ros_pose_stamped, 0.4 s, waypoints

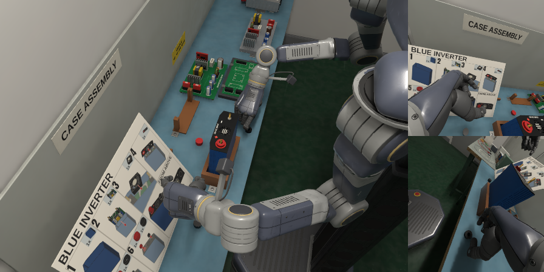R 307 -166 40, 0 0 -100, 17 99 0, 20, tips 17 22 106, 17 71 108, 6 43 74, -10 40 66, -21 39 60. L 406 233 251, 20 -74 -65, -96 -27 0, 32, tips 15 -14 124, 15 -79 126, 6 -44 74, -10 -40 66, -22 -39 60. Base. Camera 253 622 950, 16 -59 -79, -96 -29 2
right_pose: {position: {x: 0.3071, y: -0.1663, z: 0.0405}, orientation: {x: -0.084, y: -0.996, z: -0.002, w: 0.002}}
right_gripper: {position: 0.0200}
right_thumb: {thumb_x: 0.0166, thumb_y: 0.0221, thumb_z: 0.1063}
right_index: {index_x: 0.0170, index_y: 0.0710, index_z: 0.1075}
right_middle: {middle_x: 0.0064, middle_y: 0.0432, middle_z: 0.0741}
right_ring: {ring_x: -0.0096, ring_y: 0.0400, ring_z: 0.0659}
right_little: {little_x: -0.0210, little_y: 0.0388, little_z: 0.0596}
left_pose: {position: {x: 0.4064, y: 0.2334, z: 0.2508}, orientation: {x: 0.722, y: -0.549, z: 0.333, w: 0.257}}
left_gripper: {position: 0.0321}
left_thumb: {thumb_x: 0.0151, thumb_y: -0.0141, thumb_z: 0.1244}
left_index: {index_x: 0.0150, index_y: -0.0789, index_z: 0.1257}
left_middle: {middle_x: 0.0064, middle_y: -0.0436, middle_z: 0.0741}
left_ring: {ring_x: -0.0100, ring_y: -0.0400, ring_z: 0.0661}
left_little: {little_x: -0.0215, little_y: -0.0389, little_z: 0.0596}
base: {forward: 0.0000, left: 0.0000, turn_left: 0.000}

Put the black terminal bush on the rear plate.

right_pose: {position: {x: 0.3092, y: -0.1669, z: -0.0061}, orientation: {x: -0.080, y: -0.997, z: 0.001, w: -0.003}}
right_gripper: {position: 0.0198}
right_thumb: {thumb_x: 0.0166, thumb_y: 0.0220, thumb_z: 0.1063}
right_index: {index_x: 0.0170, index_y: 0.0711, index_z: 0.1076}
right_middle: {middle_x: 0.0065, middle_y: 0.0435, middle_z: 0.0734}
right_ring: {ring_x: -0.0097, ring_y: 0.0401, ring_z: 0.0659}
right_little: {little_x: -0.0208, little_y: 0.0387, little_z: 0.0597}
left_pose: {position: {x: 0.4057, y: 0.2336, z: 0.2510}, orientation: {x: 0.722, y: -0.549, z: 0.333, w: 0.257}}
left_gripper: {position: 0.0324}
left_thumb: {thumb_x: 0.0153, thumb_y: -0.0139, thumb_z: 0.1244}
left_middle: {middle_x: 0.0062, middle_y: -0.0428, middle_z: 0.0734}
left_ring: {ring_x: -0.0103, ring_y: -0.0403, ring_z: 0.0661}
left_little: {little_x: -0.0215, little_y: -0.0391, little_z: 0.0593}
base: {forward: 0.0001, left: -0.0001, turn_left: 0.000}
